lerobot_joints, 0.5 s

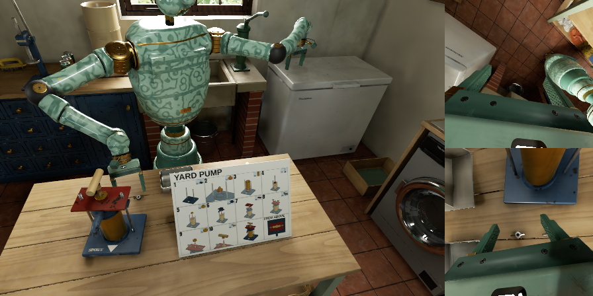R joints 64 79 -101 120 39 -57 -75, 404 -400 78, 51 -10 -85, -29 -96 -6, 87. L joints 91 27 77 87 46 132 19, 232 677 313, 0 0 -100, 0 -100 0, 110. Torso joints 385. Base. Camera 1117 -520 850, -60 48 -64, 59 80 4
{"right_j1.pos": 64.5, "right_j2.pos": 79.3, "right_j3.pos": -101.1, "right_j4.pos": 119.9, "right_j5.pos": 38.9, "right_j6.pos": -56.7, "right_j7.pos": -74.7, "right_grip.pos": 79, "left_j1.pos": 90.5, "left_j2.pos": 27.1, "left_j3.pos": 77.2, "left_j4.pos": 87.2, "left_j5.pos": 46.4, "left_j6.pos": 131.9, "left_j7.pos": 18.6, "left_grip.pos": 100, "t1.pos": 385.3, "forward.pos": 0.0, "left.pos": 0.0, "turn_left.pos": 0.0}

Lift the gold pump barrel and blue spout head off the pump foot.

{"right_j1.pos": 54.7, "right_j2.pos": 80.1, "right_j3.pos": -99.8, "right_j4.pos": 122.4, "right_j5.pos": 4.7, "right_j6.pos": -67.7, "right_j7.pos": -44.3, "right_grip.pos": 79, "left_j1.pos": 90.5, "left_j2.pos": 27.1, "left_j3.pos": 77.2, "left_j4.pos": 87.2, "left_j5.pos": 46.5, "left_j6.pos": 131.9, "left_j7.pos": 18.6, "left_grip.pos": 100, "t1.pos": 385.3, "forward.pos": -0.2, "left.pos": 0.1, "turn_left.pos": 0.0}
